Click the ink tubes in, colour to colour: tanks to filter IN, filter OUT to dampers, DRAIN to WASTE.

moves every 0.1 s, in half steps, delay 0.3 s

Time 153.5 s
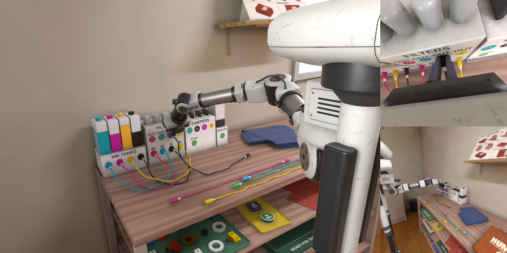C517 R469599544467575557586500551013e569540472

hold
hold
hold
hold
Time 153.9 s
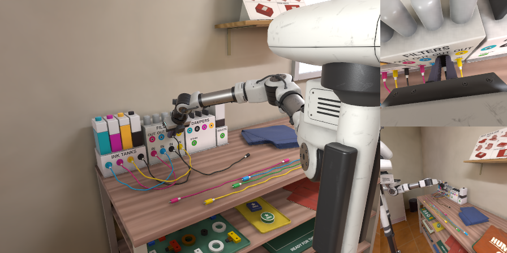C517 R469599544467576556586500551013e569540472

hold
R502490495
R508472487
R524458479501506502500
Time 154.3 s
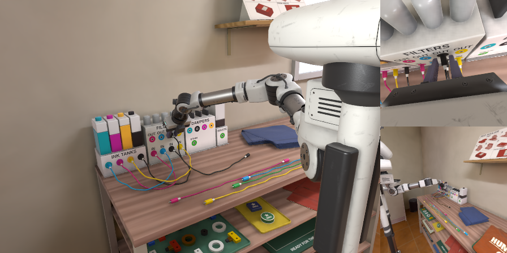C517 R469599543467576556586500551027e569540472

R547456475501516502500
R567468479502526499500e547472488
R578484488502534499500e544486491
R583498495500538500500e538492493
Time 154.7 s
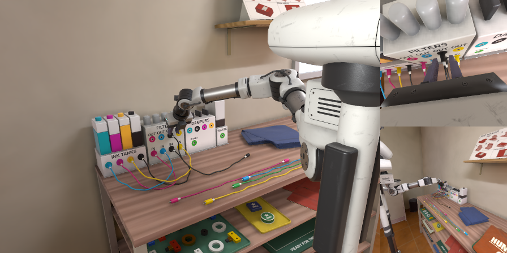C517 R474592539469576558589501546027e575534470

R583504495500540500500e537504496
R583502495500540500500e535514498
R585502494500540500500e532504495
R585500494500540500500
